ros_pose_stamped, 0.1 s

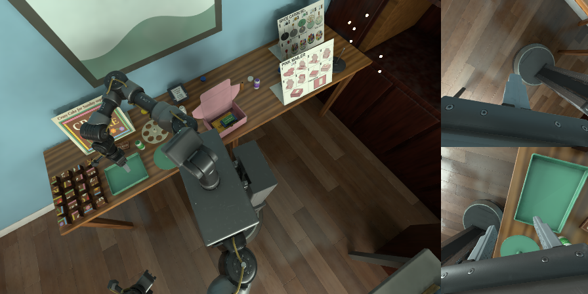R 450 -353 232, 10 19 -98, 59 -80 -10, 66. L 417 187 308, 0 -26 -97, -87 -48 13, 0. Base. Camera 46 182 1219, -10 -40 -91, -92 38 -6
right_pose: {position: {x: 0.4504, y: -0.3525, z: 0.2320}, orientation: {x: -0.947, y: -0.303, z: -0.076, w: 0.076}}
right_gripper: {position: 0.0658}
left_pose: {position: {x: 0.4171, y: 0.1873, z: 0.3083}, orientation: {x: 0.857, y: -0.498, z: 0.066, w: 0.114}}
left_gripper: {position: 0.0000}
base: {forward: 0.0000, left: 0.0000, turn_left: 0.000}

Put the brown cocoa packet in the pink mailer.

right_pose: {position: {x: 0.4586, y: -0.4027, z: 0.2069}, orientation: {x: -0.966, y: -0.238, z: -0.079, w: 0.057}}
right_gripper: {position: 0.0698}
left_pose: {position: {x: 0.4172, y: 0.1870, z: 0.3083}, orientation: {x: 0.857, y: -0.498, z: 0.066, w: 0.114}}
base: {forward: 0.0001, left: 0.0000, turn_left: 0.000}
